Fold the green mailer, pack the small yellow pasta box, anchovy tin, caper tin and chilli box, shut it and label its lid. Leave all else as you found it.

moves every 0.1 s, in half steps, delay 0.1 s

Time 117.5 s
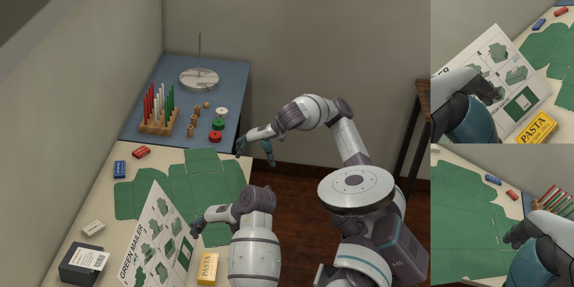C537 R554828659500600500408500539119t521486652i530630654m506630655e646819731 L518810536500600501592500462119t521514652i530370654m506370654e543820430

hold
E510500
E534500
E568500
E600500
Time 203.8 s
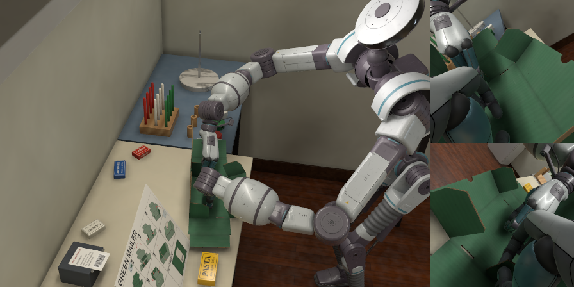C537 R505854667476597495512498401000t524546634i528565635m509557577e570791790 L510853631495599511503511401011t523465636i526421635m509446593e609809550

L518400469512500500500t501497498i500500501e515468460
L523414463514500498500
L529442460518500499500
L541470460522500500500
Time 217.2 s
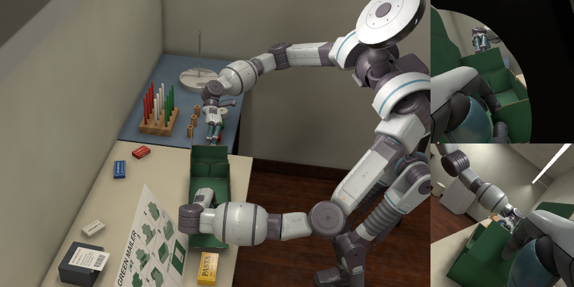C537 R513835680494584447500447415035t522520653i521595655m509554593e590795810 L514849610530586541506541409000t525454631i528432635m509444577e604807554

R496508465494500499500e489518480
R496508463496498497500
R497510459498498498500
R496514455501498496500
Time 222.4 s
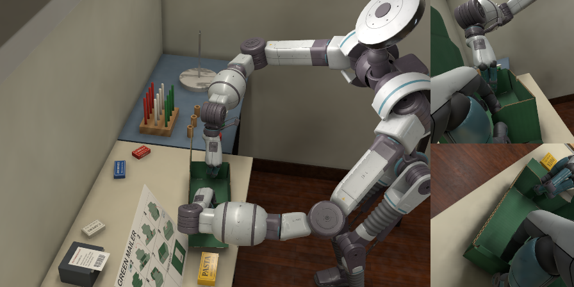C537 R513851666492595531500532405002t523543652i524577654m509555579e555773776 L514849610532586541507541409000t525454632i528432636m509444578e603807554

R499506496508500499500 L500502500
R498506498
hold
R500506500498500500500 L498502500
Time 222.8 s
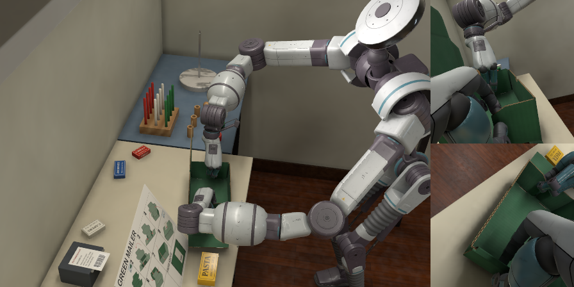C537 R513852666492593535500535407002t523543652i524576654m509555579e554773774 L514849610532585541507541409000t525454632i528432636m509444578e603807554

R500506500496500499500
R500504500494500499500
R500504500494500501500
R500502500492500501500
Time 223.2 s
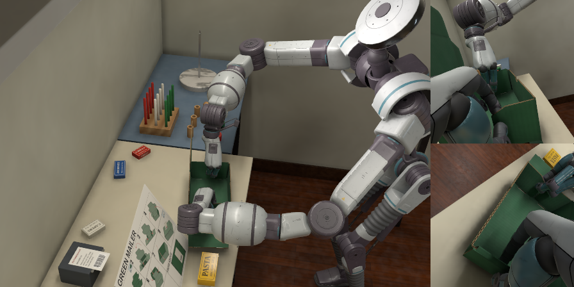C537 R513852666492594532500532405002t523543652i524575654m509555579e555774777 L514849610532585541507541409000t525454632i528432636m509444578e603807554

R500500500490500500500
hold
hold
hold
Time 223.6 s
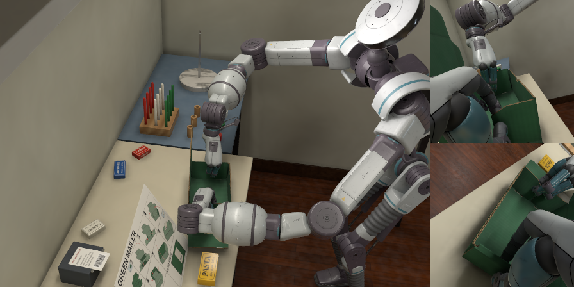C537 R513851666491596527500527404001t523543652i524575654m509555579e557775779 L514849610532585541507541409000t525454632i528432636m509444578e603807554

R496496501492502490500t502517494i503482493m500501500
R493492505483504481500t502514496i502486495
R491494507480504476500t502512497i502488496e510510512
R493500505480504476500t502511497i501490497
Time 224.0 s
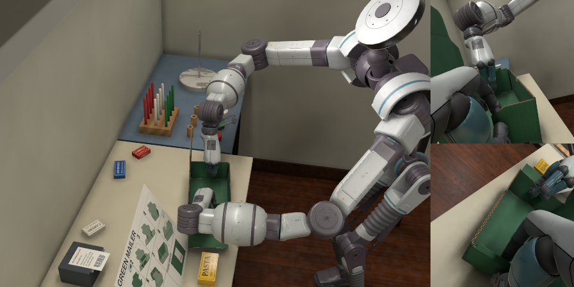C537 R513851666500598520501520402002t523542653i524574653m509557578e558776781 L514849610532585541507541409000t525454632i528432636m509444578e603806555

R491504503482504475500t502510497i501493498
R493510503484504475500i500495498
R493512503486502477500t502511497i500496499
R493516505489502482500t503511497i500498499
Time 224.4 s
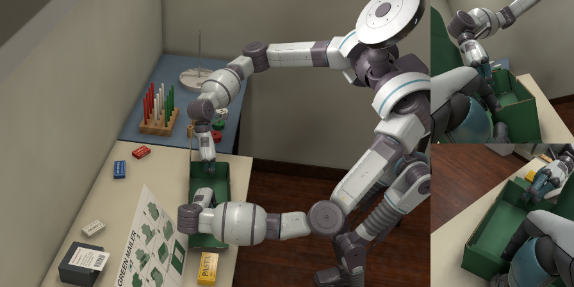C537 R512851666516598509501509400005t523539653i524572653m509557576e559780780 L514849610532585541507541409000t525454632i528432636m509444578e603806555

R495520505493502485500
R495522505496502485500t500513496i500497499
R493524505
R493526505
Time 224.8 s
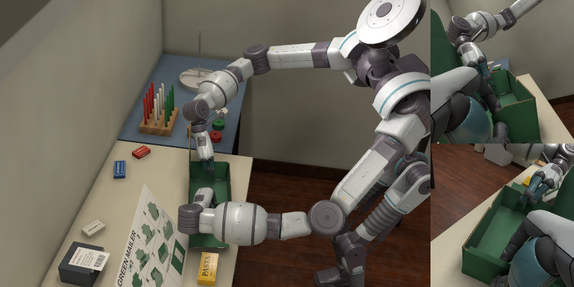C537 R513850665523597506502506400007t521537654i524572653m510557575e559782779 L514849610532585541507541409000t525454632i528432636m509444578e603806555

hold
Rt501513497
hold
hold
R493514507500502498500t501507499i500499500m500500502
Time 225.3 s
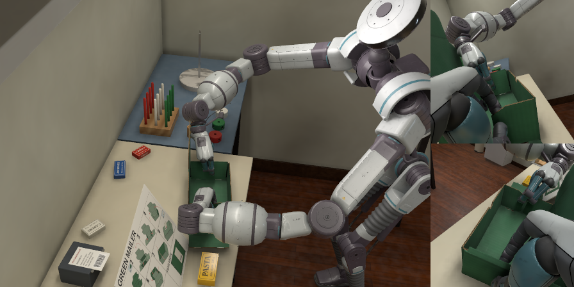C537 R513851665522597506502506400007t521536654i525571653m510557575e559782779 L514849610532585541507541409000t525454632i528432636m509444578e603806555

R495504507505500507500t500501500i500501500m500500501 L496504499502500502500
R495502503507498509500t500499500
R500502500508498512500t499498500
R503502496512498514500t499498500i500501500 L500504502502502502500
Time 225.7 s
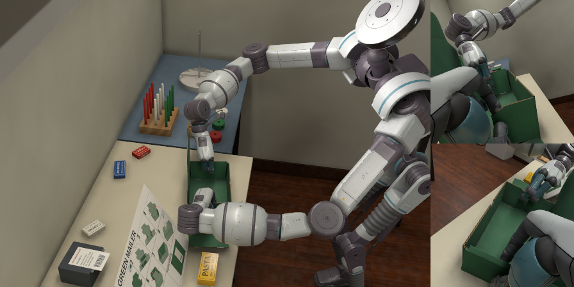C537 R512851666516598511502511401008t522536654i524573653m510557576e558779779 L514849610531586541507542409000t526454632i528432636m509444578e603807554

R503502494515498517500t500498500e489474494
R504504490521496522500t500494500i499506501m500499502 L498504502502500502500
R506508491524494524500t500493500i498513501m499497508
R506510491525494521500i497515501m499499508 L500504500502500502500
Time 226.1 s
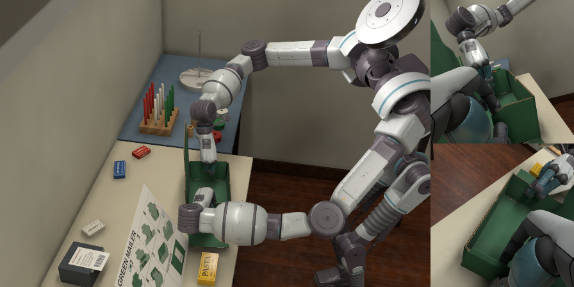C537 R512851665501597524502524403014t521532654i524577654m510556577e555774777 L514849610529586541506542409000t526454632i528432636m509444578e604807554

R504510490520496516500t500498500i498513501m499498510
R501508492513498508500i499509500m500500508 L498504502502500502500
Rt501501499i499505500m500500507
R498502498i500502500m500501504
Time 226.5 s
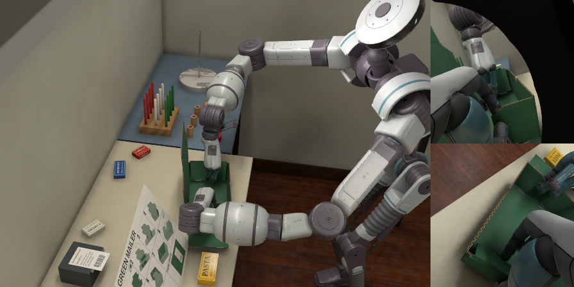C537 R512852664491593535502535407025t521528654i522593654m509554589e553772772 L513849610528587541505542409000t526454632i528432636m509444578e604807554

Rt500507499i500498500
Rt500510499i501492499m500500498
Rt500513498i501487498m500500496
hold
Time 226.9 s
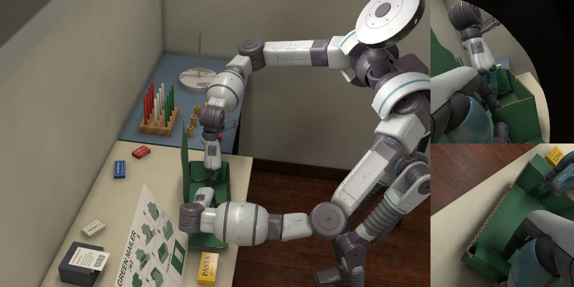C537 R512852664491593535502535406020t521532653i522591654m509555591e553772773 L513849610528587541505542409000t526454632i528432636m509444578e604807554

R500504498502500500500i501493499m500500496
Rm500500496
Ri500499500m500500496
Rt501503500i500501501m500500496
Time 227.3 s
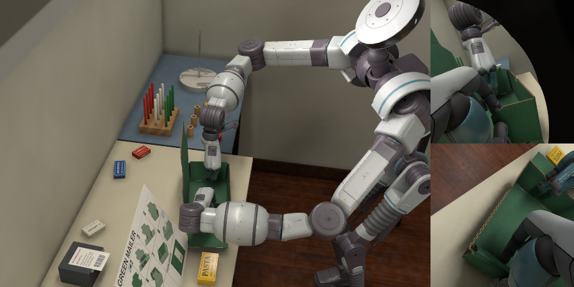C537 R512852664491593536501536407012t521536652i523584653m509555585e553772772 L513849610528587541505542409000t526454632i528432636m509444578e604807554

Rt500501500i499503501m500500496
Rt501504499i500500501m500500498
R498502500t501513497i501491498m500500501
R500500502t503522494i503480495m500500501
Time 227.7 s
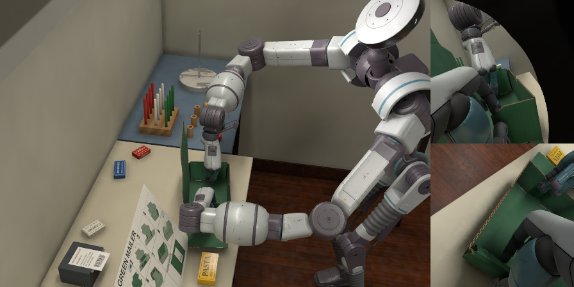C537 R512852664491593536502536407013t521536652i523585654m509555581e553772772 L513849610528587541505542409000t526454632i528432636m509444578e604807554

R500500502t502523493i503480494m500501499
R500500502t502522493i503481494m500501497 L500504500
R499498504
R499498504498498500500t502519494i503482494
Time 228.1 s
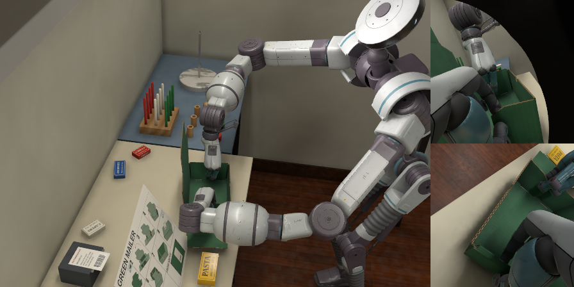C537 R512852665491593536501536407002t522544651i524578653m509556580e553772773 L513849610528587541505542409000t525454632i528432636m509444578e604807554

R499498504i503481494m500500499
R499498506498500500500t502518494
R499498508496500499500t502518494i503480494
R499498508494500499500t502519494i503480493
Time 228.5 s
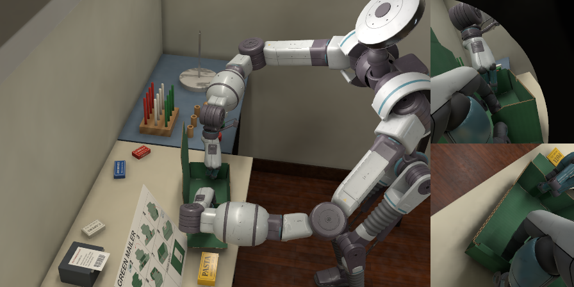C537 R512852666491594534502534406001t522546651i524578653m509556579e554772775 L513849610528587541505542409000t525454632i528432636m509444578e605807553

R499498508494500501500
R499498506494500501500t502520493i503479493
R501498506492500499500
R499498504492502499500t502521492
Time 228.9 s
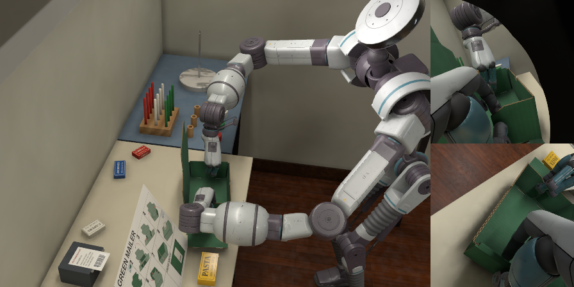C537 R512851667491595530502531405000t522545652i524576653m509556579e556773778 L513849610528587541505542409000t525454632i528432636m509444578e605807554

R499500504492502501500 L500504500500502500500
R500500502492500501500
hold
R498498502496500499500
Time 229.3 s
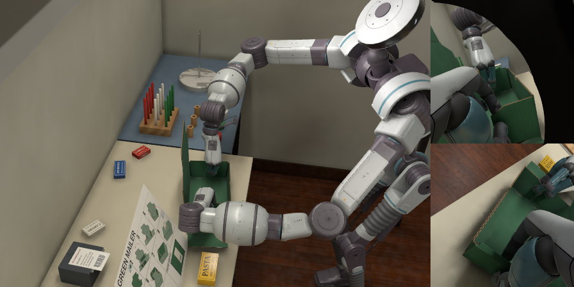C537 R512851667491596526502527404001t523545652i524575653m509557579e557773780 L513849610528587541504541409000t525454632i528432636m509444578e604807554

hold
hold
R500500500t502523491i503483493
R500500500494500499500
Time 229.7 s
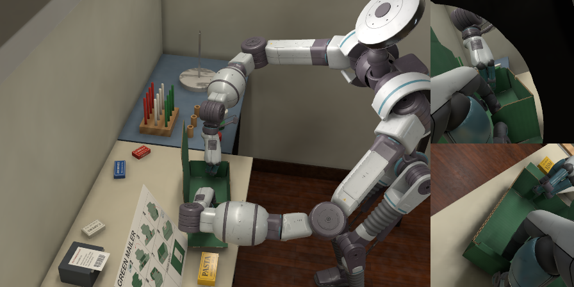C537 R512851667491596526502526404001t523544652i524574653m509557579e557773780 L513849610528587541504541409000t526454632i528432636m509444578e604807554

R500498502486500502500e514502527
R501498504479502506500
R501498506474502508500
R501498506475500506500t502525491i502486495
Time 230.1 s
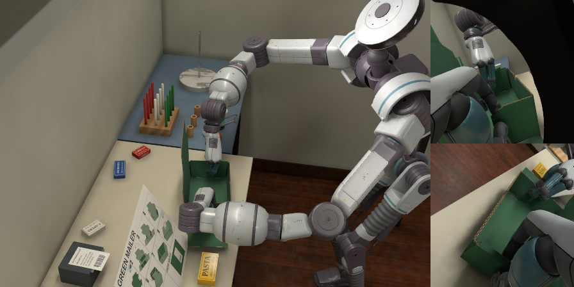C537 R512851667488598515501516401001t523543653i525572652m509557578e561775786 L513849610528587541504541409000t526454632i528432636m509444578e604807553

R501500504483500503500
hold
Rt501526490
hold
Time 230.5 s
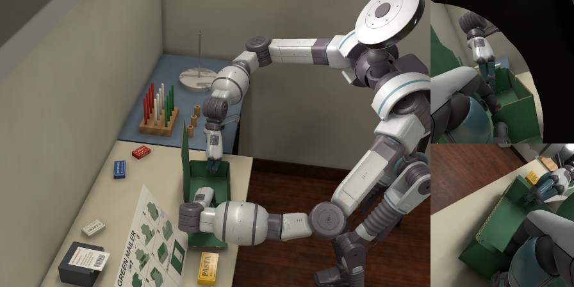C537 R512851668486599509501510400001t524543653i525571652m509557578e563776789 L513849610528587541504541409000t526454632i528432636m509444578e604807554

hold
R496500501496502485500
R493500503497504473500
R492500501496504467500
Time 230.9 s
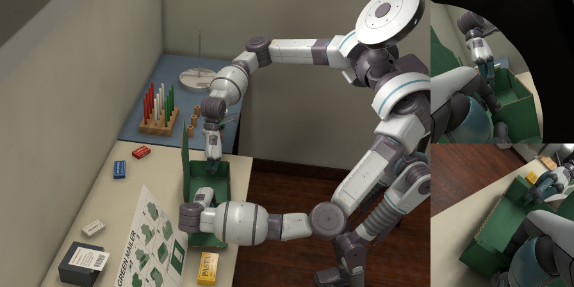C537 R512851668495599509501509400001t522543653i525572652m509557577e562776788 L513849610528587541504541409000t526454632i528432636m509444578e604807554

R492502501496504465500t503526490
R492504501496502467500i502488496
R492508501495502469500i502489496e489512472
R492512501497502473500t507528489
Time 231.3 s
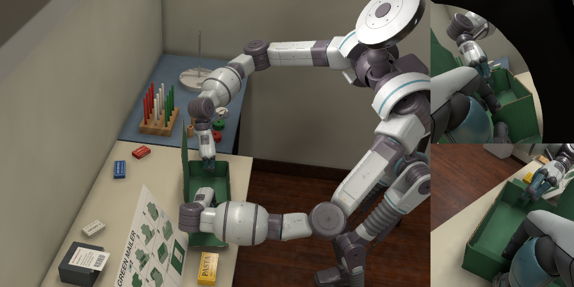C537 R512850668516598508501508400001t519542653i525569652m509557575e560778782 L514849610528587541504541409000t526454632i528432636m509444578e604807554

R492514501496502477500t507528489i501491496
R496518501t508527490
R495520503t506527490i502489496 L498504502502500500500
R495524503497504491500
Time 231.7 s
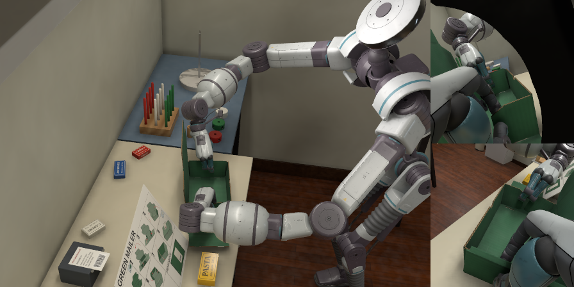C537 R512850668522597508502508400001t519541653i525568651m510556575e559779780 L514849610528587541504541409000t526454632i528432636m509444578e604807554

R495526503i502490496
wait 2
R495528503
R495530503
R495534503
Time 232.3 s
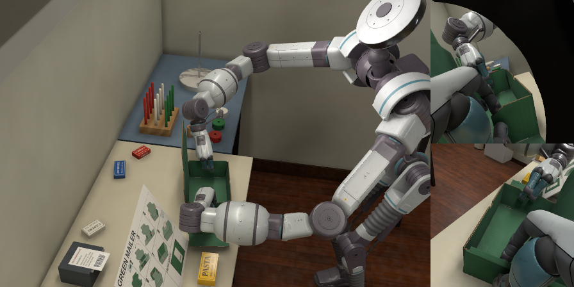C537 R512850668522597508501508400001t519540653i526566651m510556574e559779780 L514849610528587541505541409000t526454632i528432636m509444578e604807554

R495536503496502489500
R495538505
R495540505
hold
hold
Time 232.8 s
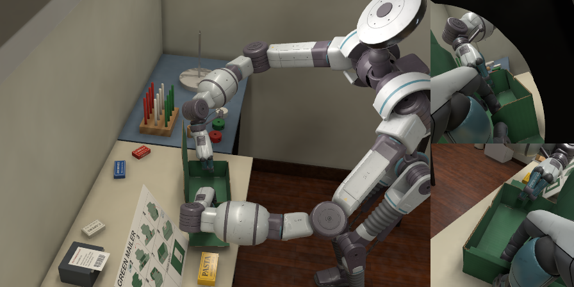C537 R512851668521597508501508400001t519540653i526566650m510556574e559779780 L514849610528587541505541409000t526454632i528432636m509444578e604807554

Lt500490495i502512493m500500501
Lt500488494i502514491
Lt500487494i502516491
L496506499
L494508499
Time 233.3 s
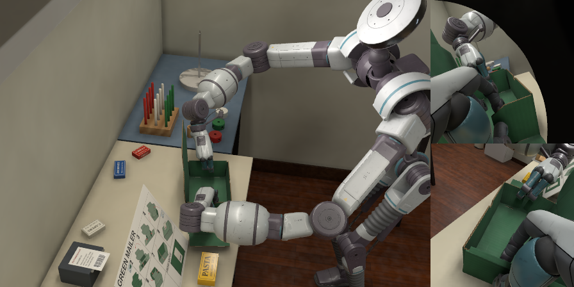C537 R512851668521597508501508400001t519540653i526566650m510556574e559779780 L514849611527587541505541409000t526454632i531432636m509444579e604807554

L494510499
L490512498
L488516498
hold
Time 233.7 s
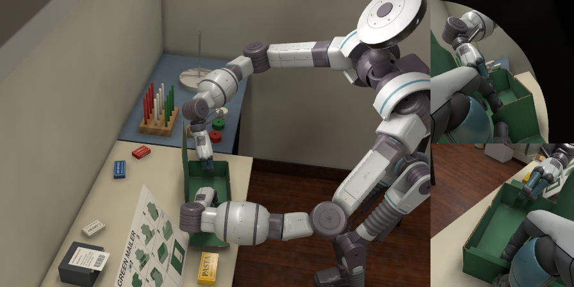C537 R512851668521597508501508400000t519540653i526566650m510556574e558779779 L514849610527587541505541409000t526454632i530432636m509444579e604807554

hold
Rt505527490i501493497
R495540503t505525492i501495498
Rt504523492i500497498
R495540503t504522493i500498499
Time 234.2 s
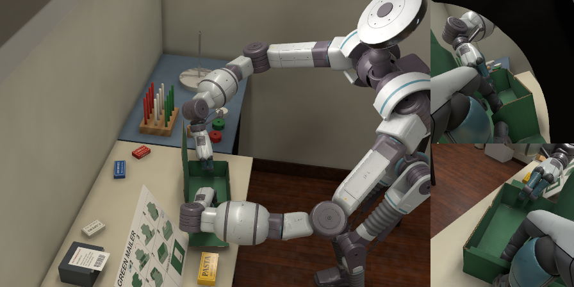C537 R512851668522597508501508400001t519540653i526566650m510556574e558779779 L513849610527587541505541409000t526454632i530432636m509444578e604807554

Ri500498499
R496540501t504521494i500498500
R496542501i500499500
hold
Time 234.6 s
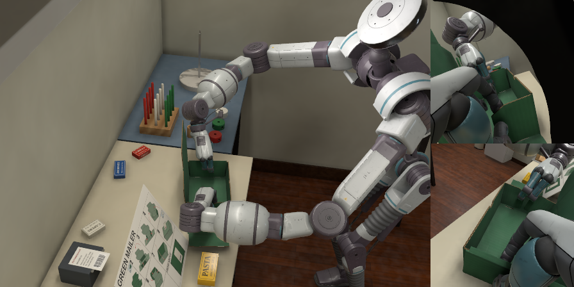C537 R512851667522597508501508400001t519539653i525567651m510556574e558779779 L513849610527587541504541409000t526454632i530432636m509444578e604807554

R496542501t504521494
hold
hold
hold
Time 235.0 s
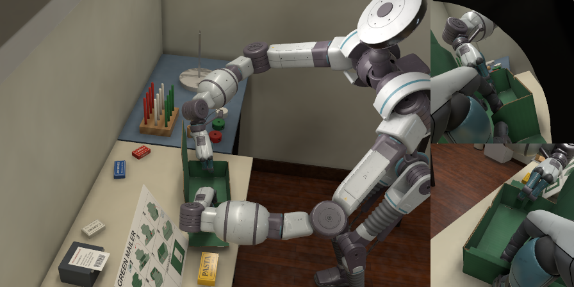C537 R512851667522597508501508400002t519539653i525567651m510556574e559779779 L513849610527587541504541409000t526454632i530432636m509444578e604807554

Rt504520494
R496540501t505527491i501493497 Lt501487494
R496538501497502493500t506529490i502491496
R498534502
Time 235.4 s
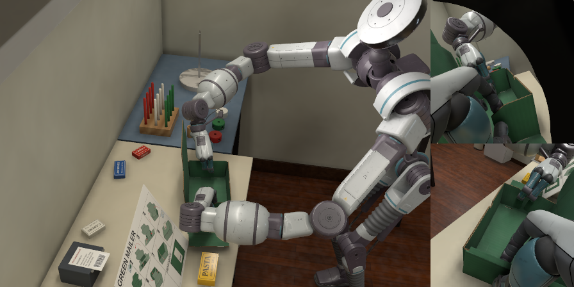C537 R512851667522597508501508400001t519539653i526566650m510556574e559779779 L513849610527587541504541409000t526454632i530432636m509444578e604807554

R498532502495502495500t505529490
R498528502495502495500
R500524502494502497500
R500522502496502499500
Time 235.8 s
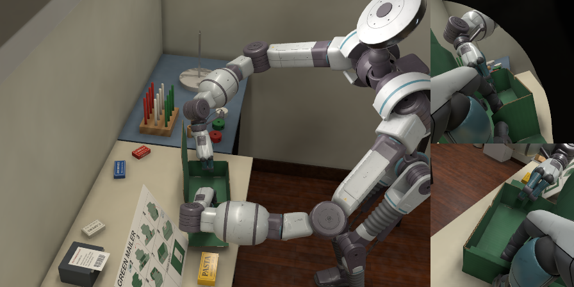C537 R512851668519598508501508400000t519540653i526564650m509556575e559779781 L513849610526587541504541409000t527454632i530432636m509444578e604807554

R502520502496500499500
R502518502496502501500
R502516502496502501500
R502516502496502501500
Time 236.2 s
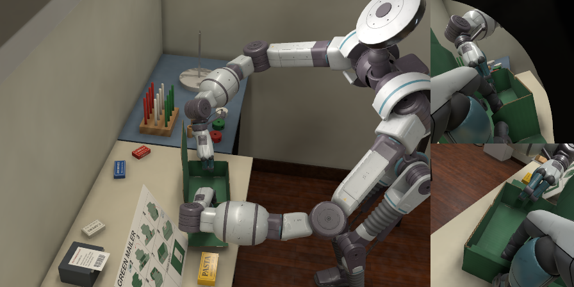C537 R511850668516598508500508400000t520541653i526565650m509557576e560779782 L513849610526587541504541409000t527454632i530432636m509444578e604807554

R502514502496502501500
R504512501495502503500
hold
R502512500496500501500t503526490i501492497
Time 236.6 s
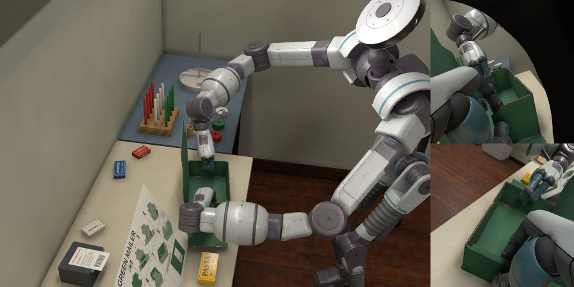C537 R512850668513599507500507400000t521542653i526565650m509557576e560779784 L512849610526587541504541409000t527454632i530432636m509444578e604807554

R500510500497500504500
R502510500e504496511
R502508500497502504500
Ri501491496
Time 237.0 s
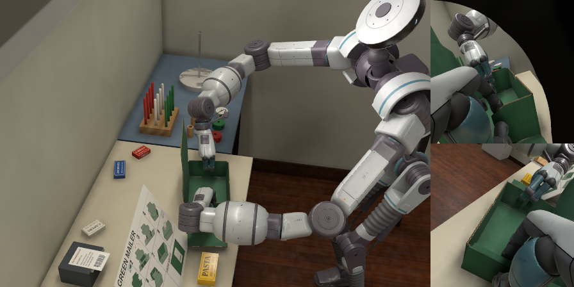C537 R512850668511599507500507400000t521542653i526566650m509557576e561777785 L512849610527587541504541409000t527453632i530432636m509444578e604807554

R500506500498500502500
R500506500498500502500
hold
hold
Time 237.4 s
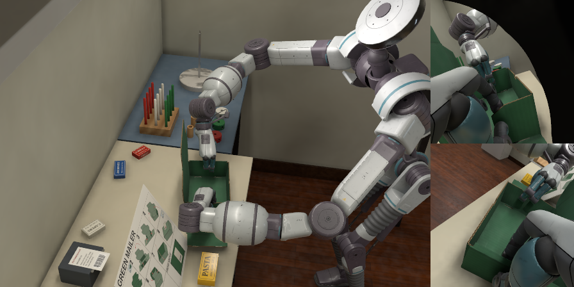C537 R512850668509599506500506400000t521542653i526566650m509557577e561777785 L512849610527587541504541409000t527454632i530432636m509444578e604807554

R496512499499502492500
R494516499499502484500
R492522499497500479500t503525491
R492528501498500477500
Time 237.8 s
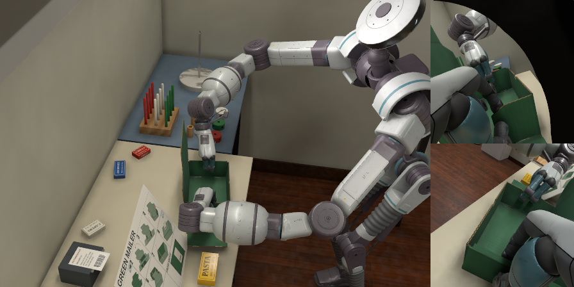C537 R512850668515599507500507400000t519542653i526565650m509557576e560779782 L513849610527587541504541409000t526453632i530432636m509444578e603807554

R492532501497502479500t505527490i501493497
R491534503497502483500
R491536503496502485500
R491538503
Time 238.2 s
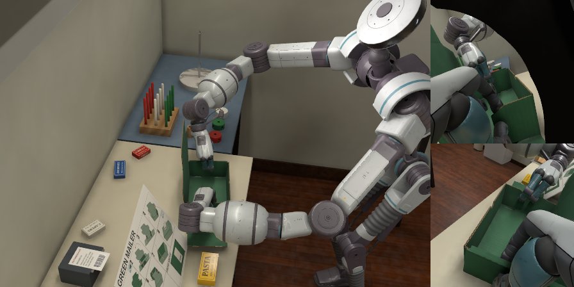C537 R512850668523597507501507400000t519541653i526565650m510556575e559779780 L513849610527587541505541409000t526453632i530432636m509444579e603807555

hold
hold
L496516499
hold
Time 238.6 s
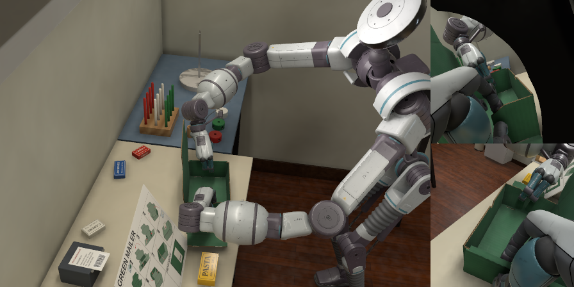C537 R512851668523597508501508400000t519540653i526564650m510556575e559779779 L513849610527587541505541409000t526453632i530432636m509444579e603807555

hold
Rt505526491i501495498 Lt502488495i501516490
R491538503t504523492i500498499
R491540503t504521493i500500499
R493542503t504520494i500501500
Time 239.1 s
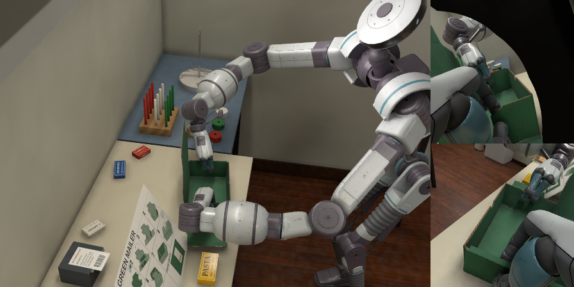C537 R512851667523597508501508400000t520540653i526565650m510556575e558780779 L513849610527587541504541409000t525453632i527432636m509444579e603807555

R493544503t503519495i500502501
R493546503t503518495i500502501
hold
Rt502518495i499502501
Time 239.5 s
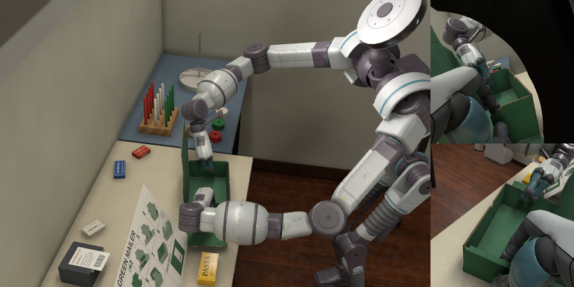C537 R512851667523597507501507400002t521539653i526567651m510556574e558780779 L513849610527587541504541409000t525453632i527432636m509444579e603807555

Rt502518495
hold
hold
Rt502517495
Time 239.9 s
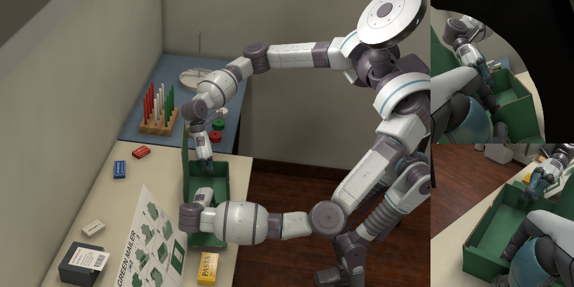C537 R512851667523597508501507400003t521539654i525569652m510556574e558780779 L513849610527587541504541409000t525453632i527432636m509444579e603807555

hold
hold
Ri500501500
hold
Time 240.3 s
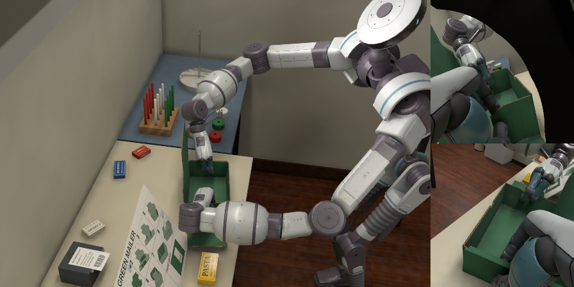C537 R512851667523597507501507400003t521539653i525569652m510556574e558780779 L513849610527587541504541409000t525453632i527432636m509444579e603807555

hold
hold
hold
hold
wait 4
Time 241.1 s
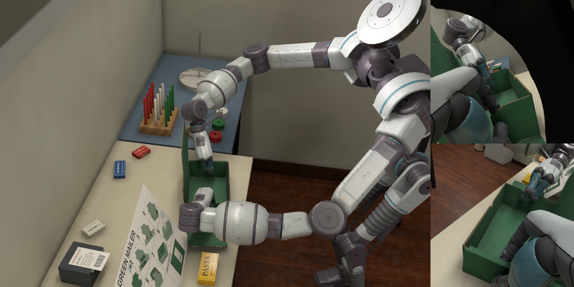C537 R512851667523597507501507400004t521539653i525570652m510556574e558780779 L513849610527587541504541409000t525453632i527432636m509444579e603807555

hold
hold
hold
hold
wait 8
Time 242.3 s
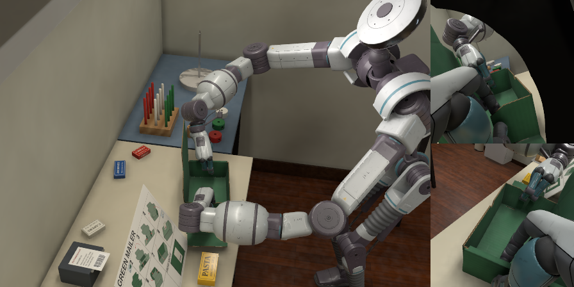C537 R512851667523597507501507400004t521539653i525570652m510556574e558780779 L513849610527587541504541409000t525453632i527432636m509444579e603807555

hold
hold
hold
hold
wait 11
